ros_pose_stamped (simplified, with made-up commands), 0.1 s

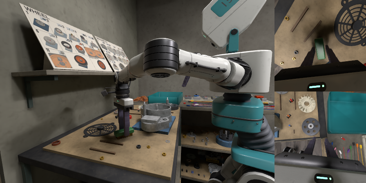R 428 -321 1065, 37 4 -93, 14 -99 1, 40. L 450 406 892, 0 0 -100, 94 -33 0, 48. Base. Camera 3 820 1153, 65 -75 -11, -76 -65 -3
right_pose: {position: {x: 0.4285, y: -0.3212, z: 1.0647}, orientation: {x: -0.979, y: -0.067, z: -0.191, w: 0.010}}
right_gripper: {position: 0.0402}
left_pose: {position: {x: 0.4501, y: 0.4061, z: 0.8917}, orientation: {x: -0.816, y: -0.579, z: -0.001, w: 0.000}}
left_gripper: {position: 0.0479}
base: {forward: 0.0000, left: 0.0000, turn_left: 0.000}

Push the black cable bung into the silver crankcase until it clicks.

right_pose: {position: {x: 0.4284, y: -0.3212, z: 1.0648}, orientation: {x: -0.979, y: -0.067, z: -0.191, w: 0.010}}
left_pose: {position: {x: 0.4501, y: 0.4061, z: 0.8967}, orientation: {x: -0.816, y: -0.578, z: -0.002, w: -0.001}}
